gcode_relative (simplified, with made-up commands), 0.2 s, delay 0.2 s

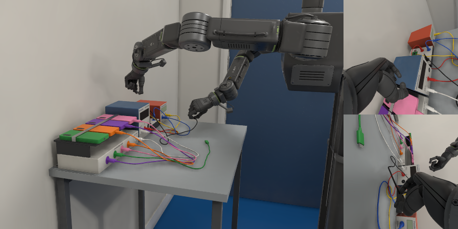R 482 -207 888, 58 -24 -78, 57 80 17, 0, tips 15 31 90, 16 46 91, 6 37 55, -8 36 49, -18 34 44. L 667 -30 1015, 0 0 -100, -74 67 0, 7, tips 15 -26 90, 15 -53 92, 5 -37 62, -8 -34 55, -18 -33 50. Base. Camera 178 1184 1255, 27 -93 -24, -96 -28 1

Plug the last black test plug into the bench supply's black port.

T1 G91 G1 X16.1 Y17.7 Z-6.0 A1.1 B-0.3 C9.4 S0.0
T2 G91 G1 X0.0 Y0.0 Z0.0 A0.0 B0.0 C0.0 S6.2
